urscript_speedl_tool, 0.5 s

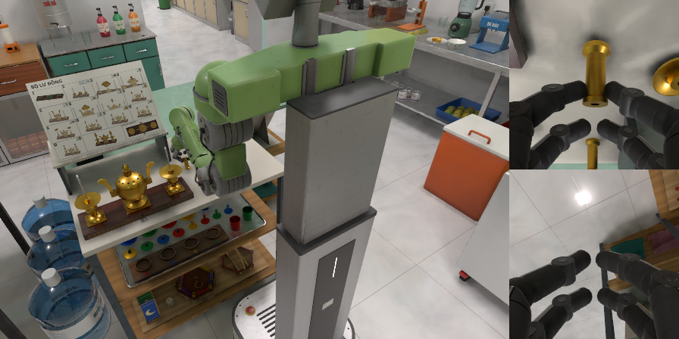R 323 763 1347, -3 97 24, -99 0 -11, 3, tips 19 -10 146, 18 10 146, -18 10 147, -18 -10 147. L -329 844 1207, -16 93 32, -89 0 -46, 13, tips 19 15 146, 18 -14 146, -18 -10 145, -18 11 145. Base. Camera 901, -2 61 79, 100 3 0

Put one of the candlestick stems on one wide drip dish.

speedl(in_tool([0.000, 0.000, 0.000, 0.00, 0.00, 0.00]), a=5) # right
rq_move(248) # right
set_thumb([0.000, 0.000, 0.000]) # right
set_index([0.000, 0.000, 0.000]) # right
set_middle([0.000, 0.000, 0.000]) # right
set_ring([0.000, 0.000, 0.000]) # right
speedl(in_tool([0.029, 0.004, -0.016, -0.01, -0.42, 0.00]), a=5) # left
rq_move(255) # left
set_thumb([0.000, 0.000, 0.000]) # left
set_index([0.000, 0.000, 0.000]) # left
set_middle([0.000, 0.000, 0.000]) # left
set_ring([0.000, 0.000, 0.000]) # left
set_base([0.000, 0.000, 0.000])
